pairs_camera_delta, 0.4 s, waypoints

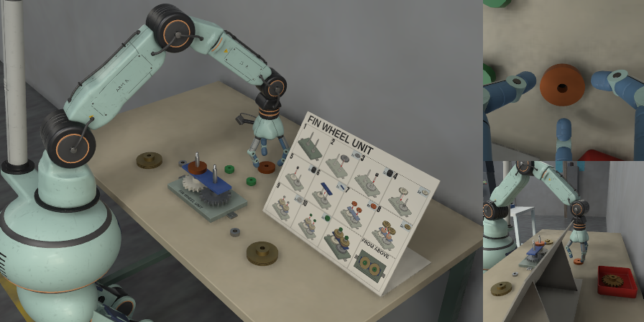R 77 -7 1875, -2 84 53, 78 -32 53, 65, tips 0 -40 146, 35 20 146, -35 21 147. Base. Camera 1883, 1 -84 -54

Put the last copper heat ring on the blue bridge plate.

position x=+0 y=+22 z=+12 rotation rx=+0.0 ry=+0.0 rz=-0.1 grip=-15 thumb thumb_x=+0 thumb_y=+9 thumb_z=+1 index index_x=-7 index_y=-4 index_z=+1 middle middle_x=+7 middle_y=-5 middle_z=+0 | base forward=+0 left=+0 turn_left=+0.0
